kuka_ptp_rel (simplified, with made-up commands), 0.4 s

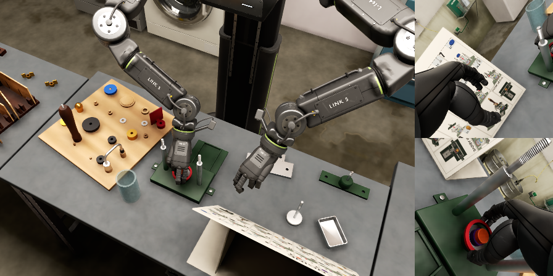R joints 64 12 -111 85 22 -59 84, 487 39 47, 3 -8 -100, 94 34 0, 52, tips 13 8 104, 20 72 105, 6 73 105, -8 35 47, -19 35 43. L joints 93 62 -124 113 42 -34 59, 497 240 173, 0 0 -100, -94 35 0, 50, tips 13 -8 105, 20 -70 106, 5 -71 105, -9 -34 56, -18 -33 50. Torso joints 805. Base. Camera 964 340 985, -53 -25 -81, -45 89 2

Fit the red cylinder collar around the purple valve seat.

R: PTP_REL {A1 -0.51, A2 0.15, A3 0.12, A4 -0.14, A5 -0.67, A6 0.63, A7 0.45}
R: GRIP(37.8)
L: GRIP(50.0)
